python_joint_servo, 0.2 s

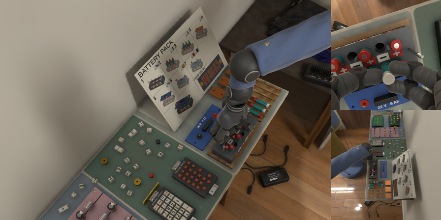R joints 94 26 -111 110 -66 -2 74, 671 -23 74, -1 9 -100, -15 98 9, 5, tips 0 -15 158, 15 13 160, -15 11 160. Torso joints 767. Base. Camera 227 318 1092, 53 -15 -83, -40 -91 -9
arm.servo_j([1.640, 0.448, -1.934, 1.913, -1.152, -0.035, 1.285])
arm.gripper.move(0.005)
arm.move_thumb(0.000, -0.015, 0.158)
arm.move_index(0.015, 0.013, 0.160)
arm.move_middle(-0.015, 0.011, 0.160)
torso.move(0.767)
base.move(0.000, 0.000, 0.000)

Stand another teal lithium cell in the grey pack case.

arm.gripper.move(0.007)
arm.move_thumb(0.000, -0.017, 0.158)
arm.move_index(0.015, 0.014, 0.160)
arm.move_middle(-0.015, 0.013, 0.160)
